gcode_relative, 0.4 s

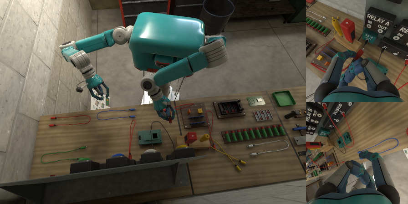R 432 -281 1109, 43 43 -79, -73 -35 -59, 0, tips 0 22 80, 15 0 123, 0 -7 98, -15 0 123. L 488 80 1111, 48 57 -67, 85 -12 51, 0, tips 0 -22 80, 12 0 123, 0 8 98, -10 0 122. Base. Camera 755 34 1860, -41 -6 -91, -17 98 1

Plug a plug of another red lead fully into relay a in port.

T2 G91 G1 X43.4 Y33.9 Z-44.3 A9.8 B2.1 C3.8 S0.0
